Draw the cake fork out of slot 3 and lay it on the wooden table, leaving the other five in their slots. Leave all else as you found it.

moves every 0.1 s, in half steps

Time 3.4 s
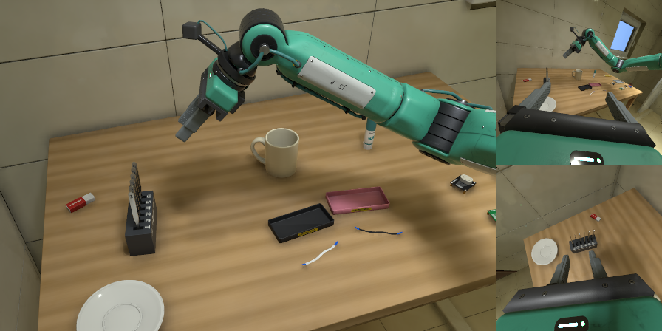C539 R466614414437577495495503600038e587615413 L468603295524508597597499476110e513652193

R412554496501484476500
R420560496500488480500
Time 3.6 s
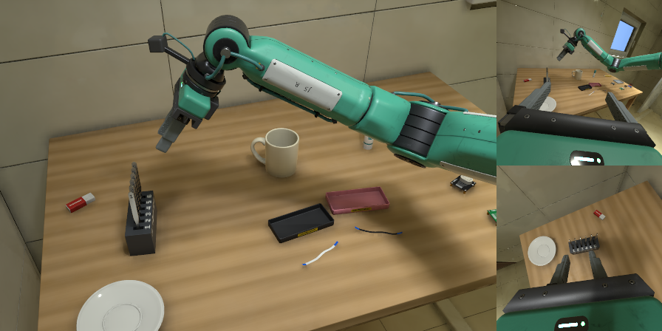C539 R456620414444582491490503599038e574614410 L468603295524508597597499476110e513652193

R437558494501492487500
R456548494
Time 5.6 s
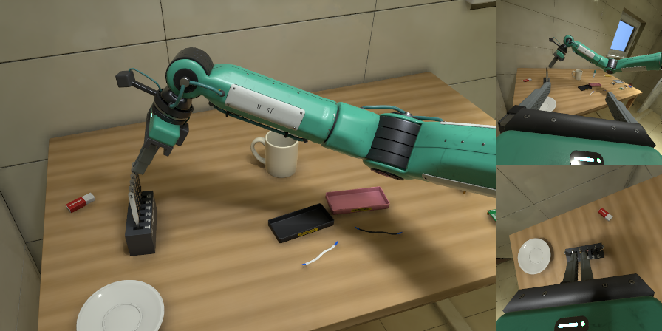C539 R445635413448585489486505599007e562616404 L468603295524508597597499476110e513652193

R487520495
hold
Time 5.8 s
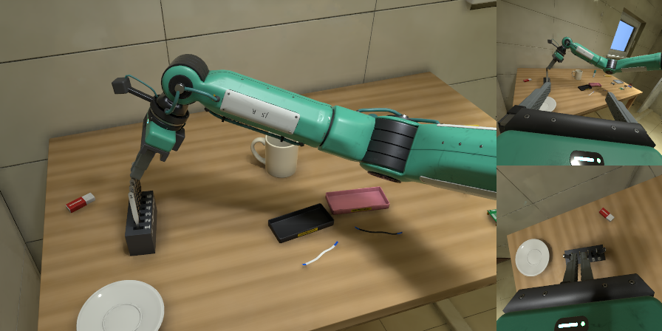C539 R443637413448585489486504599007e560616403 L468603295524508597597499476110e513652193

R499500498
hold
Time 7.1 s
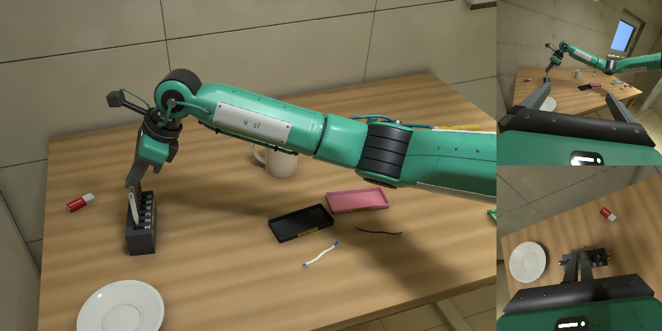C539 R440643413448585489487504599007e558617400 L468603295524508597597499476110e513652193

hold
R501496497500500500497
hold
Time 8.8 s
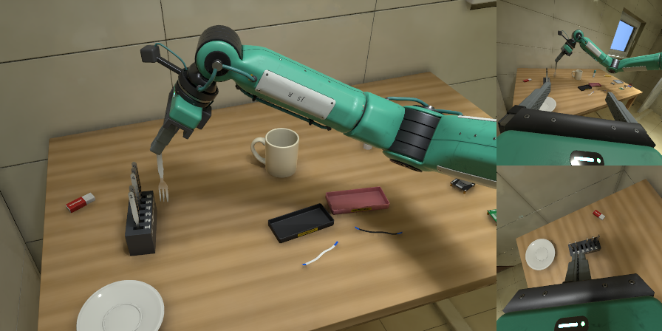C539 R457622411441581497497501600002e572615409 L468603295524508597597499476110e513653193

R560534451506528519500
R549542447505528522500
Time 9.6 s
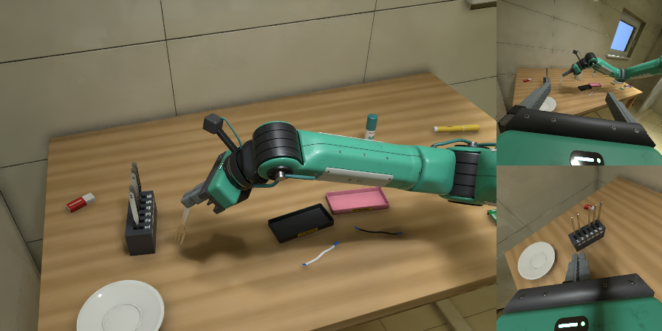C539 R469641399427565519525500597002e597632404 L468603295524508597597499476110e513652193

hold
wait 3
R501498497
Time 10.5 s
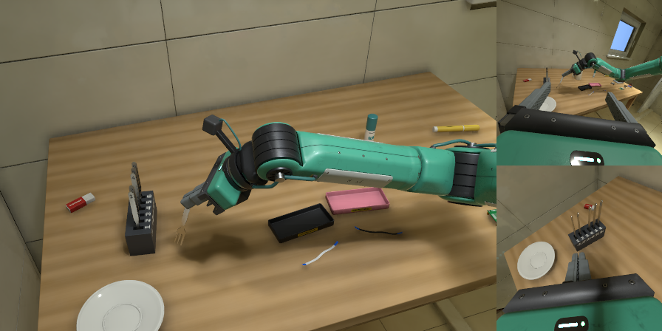C539 R469642398427565519525500597002e597632404 L468603295524508597597499476110e513652193

R511524495503502501500
R525526492
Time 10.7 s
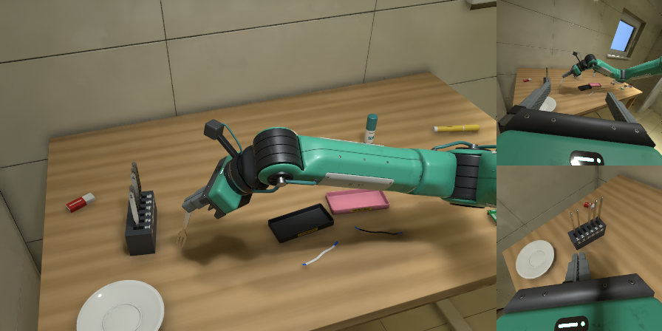C539 R470644398427565519526500597002e598633403 L468603295524508597597499476110e513652193

R538520488
R552520485498500496500
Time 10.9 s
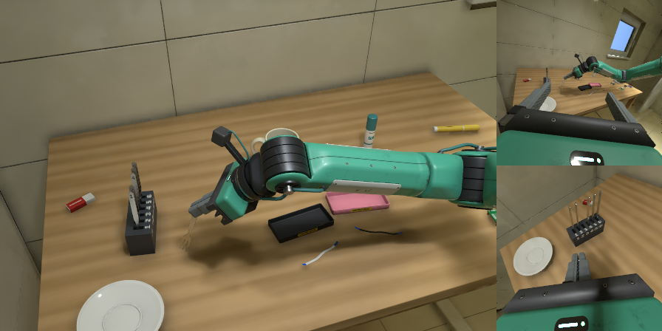C539 R473646397426565520526500597002e602634403 L468603295524508597597499476110e513652193

R560528483496500491500
R558536484497500488500
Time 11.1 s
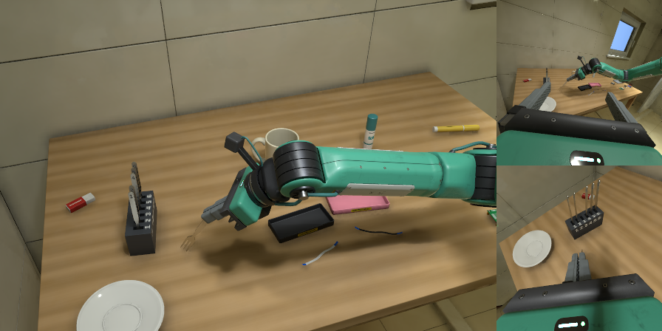C539 R479649396428567519526500597002e608633404 L468603295524508597597499476110e513652193

R556540483497500488500
R552546485496500486500
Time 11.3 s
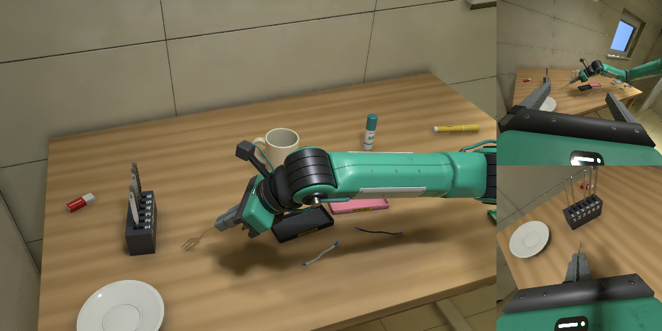C539 R485653394431570519526500597002e612632404 L468603295524508597597499476110e513652193

R548552486496500486500
R542556487496500486500
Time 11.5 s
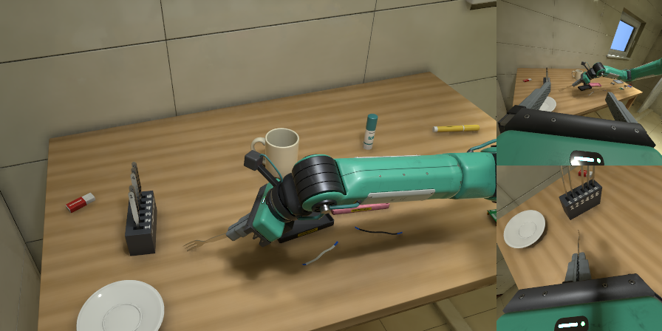C539 R490659393434573518526500597002e616632404 L468603295524508597597499476110e513652193

R537558489496500486500
R528556490497500488500
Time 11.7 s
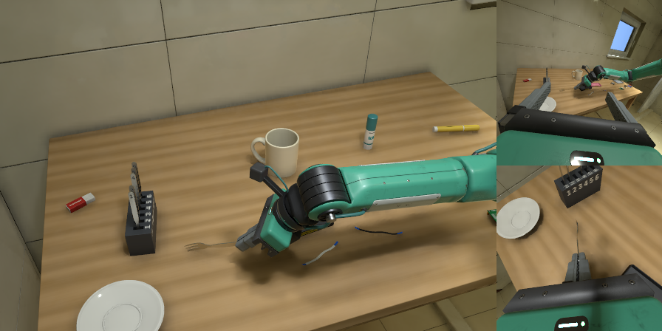C539 R494665392438577517526500597002e618632404 L468603295524508597597499476110e513652193

R520552492498500490500
R513540495
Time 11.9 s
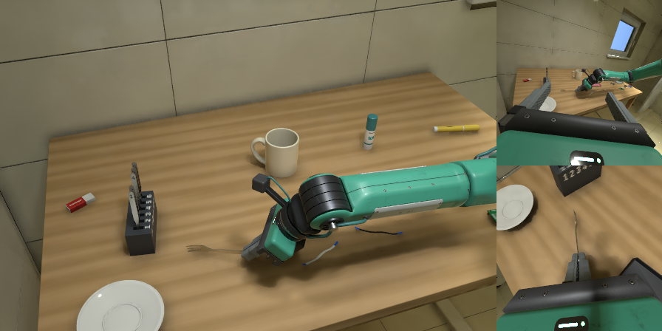C539 R496671391441579516526500597002e619633403 L468603295524508597597499476110e513652193

R507526497498500496500
R506514498499500498500
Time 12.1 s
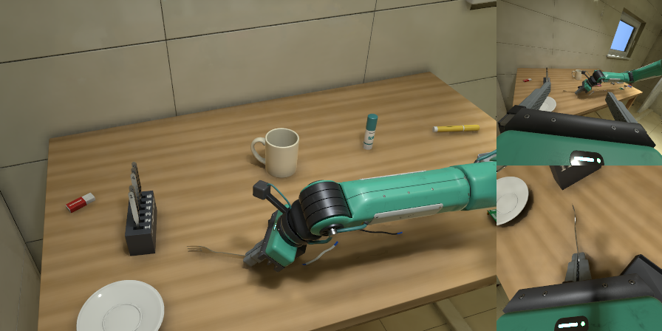C539 R497674391441579516526500597002e620634402 L468603295524508597597499476110e513652193

hold
hold
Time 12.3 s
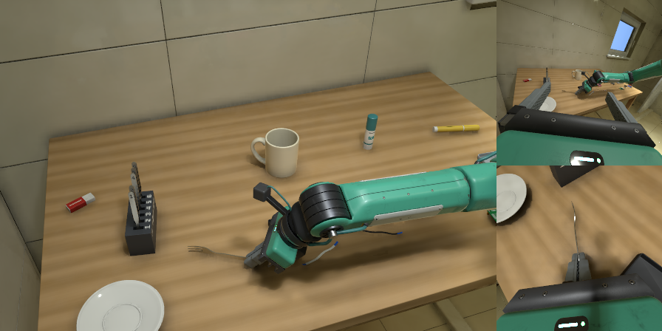C539 R497675391442580516526500597002e620634402 L468603295524508597597499476110e513652193

hold
R501496497500500500531
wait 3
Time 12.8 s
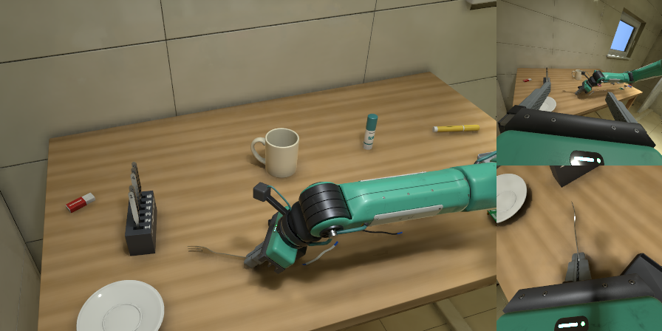C539 R497675391442580516526500597002e620634402 L468603295524508597597499476110e513652193

hold
hold
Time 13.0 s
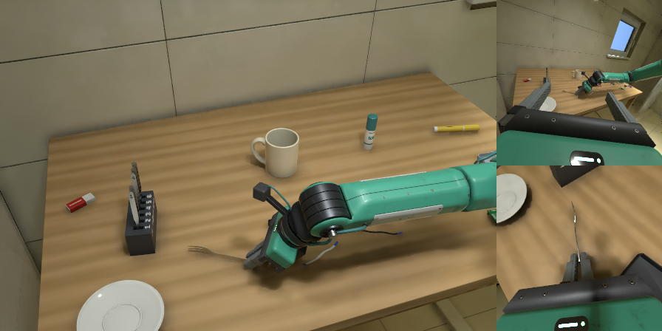C539 R497675391442580516526500597018e620634402 L468603295524508597597499476110e513652193

hold
hold
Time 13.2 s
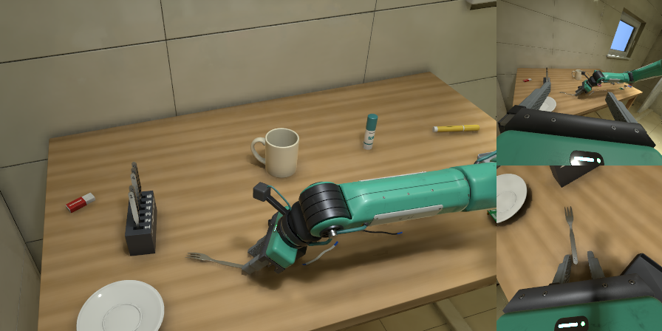C539 R497675391442580516526500597033e620634402 L468603295524508597597499476110e513652193

R504490498
R506474498
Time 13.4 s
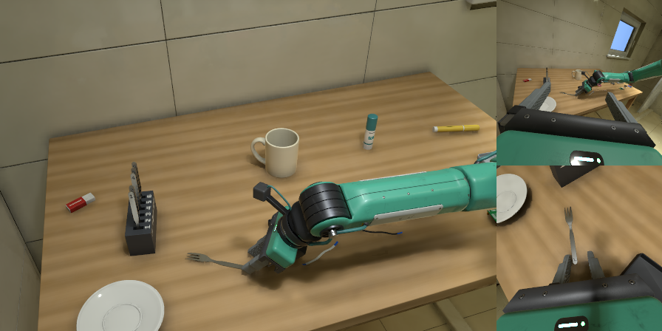C539 R497674391442580516526500597033e620634402 L468603295524508597597499476110e513652193

R511452495502500499508
R518434492500500496500
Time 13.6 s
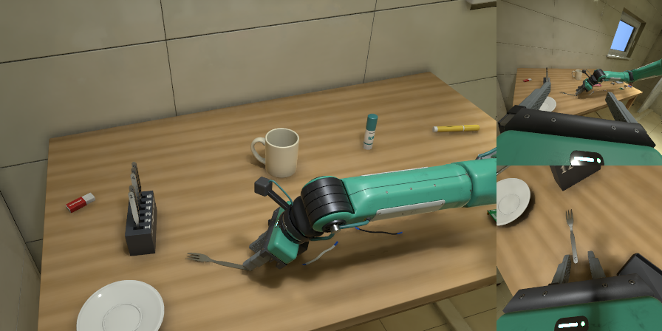C539 R498670391442580516526500597041e620632403 L468603295524508597597499476110e513652193

R527422491498500494532
R532414489497500493500
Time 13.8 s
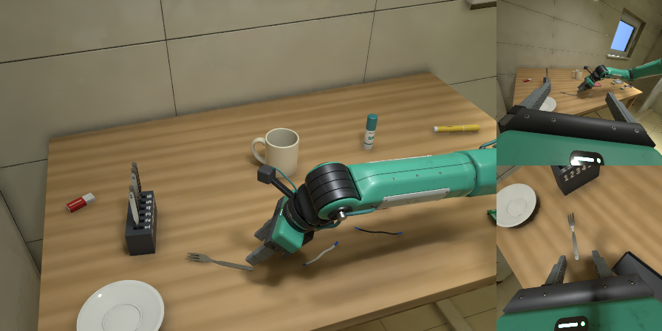C539 R500662390443581516526500597062e621628406 L468603295524508597597499476110e513652193

R535414490497500493536
R535420490500500494500
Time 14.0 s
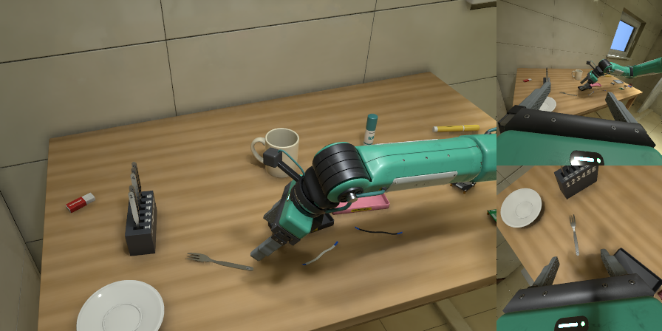C539 R504654389446583515526500597094e621623409 L468603295524508597597499476110e513652193

R532434489500500494516
R526452489
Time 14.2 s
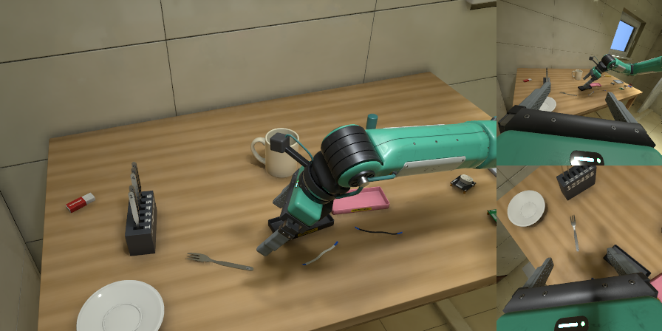C539 R508646388447584515526499597110e622619412 L468603295524508597597499476110e513652193

R517470493498500496500
hold
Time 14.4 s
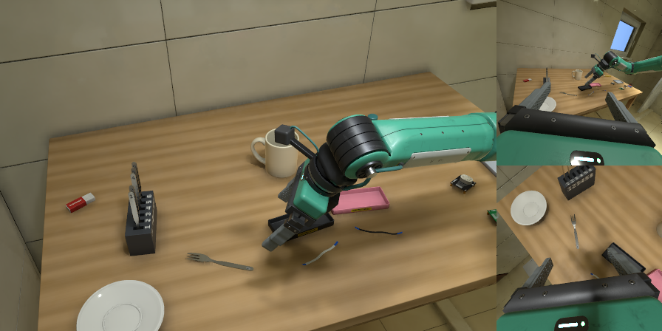C539 R509643387448584514526500597110e622616413 L468603295524508597597499476110e513652193

R502494499
hold
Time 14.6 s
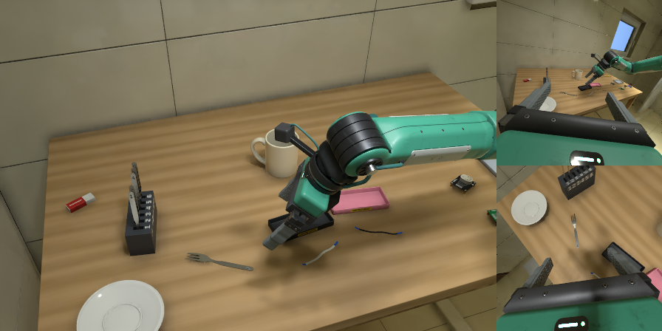C539 R509643388449585514526500597110e622616413 L468603295524508597597499476110e513652193

hold
hold
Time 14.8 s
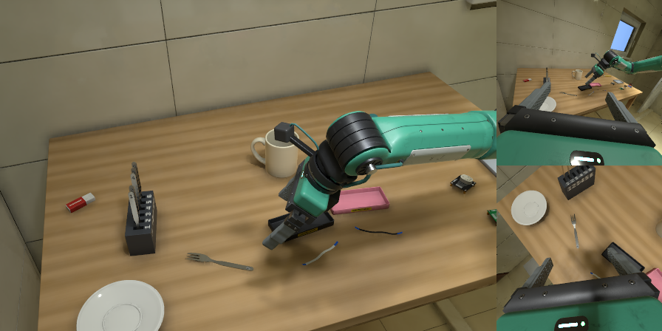C539 R509643388449585514526500597110e622616413 L468603295524508597597499476110e513652193

hold
hold
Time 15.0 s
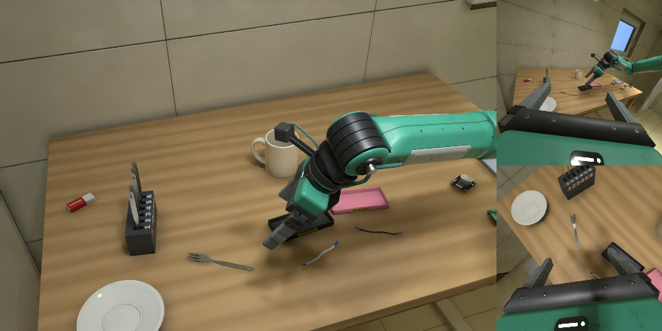C539 R509643388449585514526500597110e622616413 L468603295524508597597499476110e513652193

hold
hold
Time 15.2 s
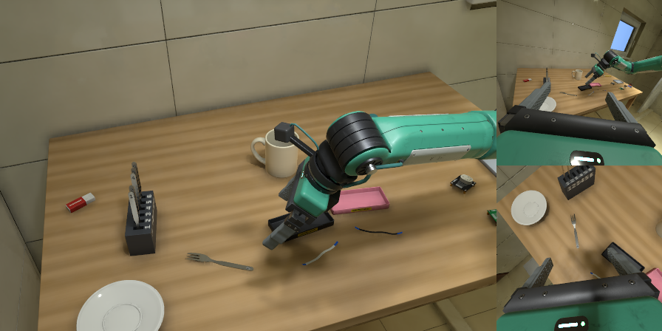C539 R509643388449585514526500597110e622616413 L468603295524508597597499476110e513652193

hold
hold
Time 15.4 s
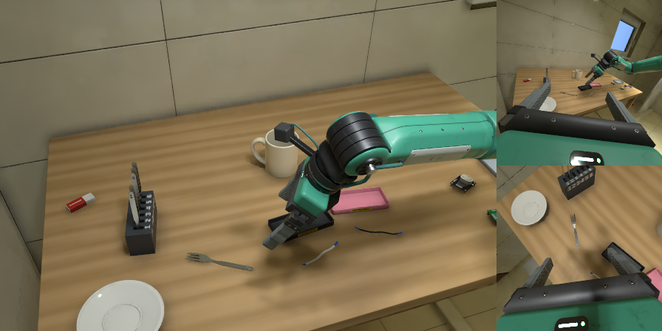C539 R509643388449585514526500597110e622616413 L468603295524508597597499476110e513652193

done
